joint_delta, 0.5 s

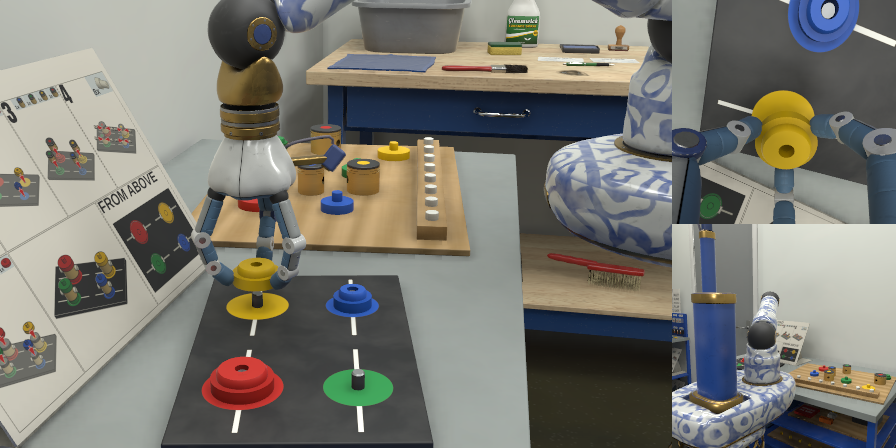R joints -33 62 11 55 -10 65 -48, 549 377 57, -1 0 -100, 0 100 0, 46, tips 0 -29 146, 28 16 146, -27 16 146. Torso joints 579. Base. Camera 312 1153 399, 18 -92 -34, -98 -19 0

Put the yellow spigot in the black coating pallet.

R503506499506499488498485t500512496i484491494m516492494 B500500500
